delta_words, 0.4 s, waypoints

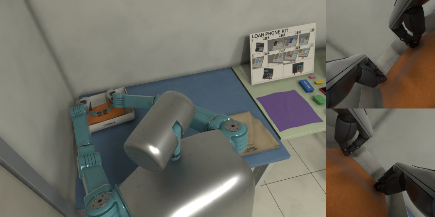R -340 946 905, -11 95 29, -47 -31 83, 0, tips 12 45 124, 21 47 125, 4 49 127. L -469 946 855, -11 95 29, 21 31 -93, 0, tips 10 -47 122, 19 -44 123, 4 -54 126. Base. Camera 1781, -4 75 66, 100 6 0

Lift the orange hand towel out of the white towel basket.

R right 2 near 4 tipnear 1 open 1t505514495i498490495m501492496 L right 2 down 1 near 4 tipnear 1 tipright 1t507491497i501507497m500507496 B499500500
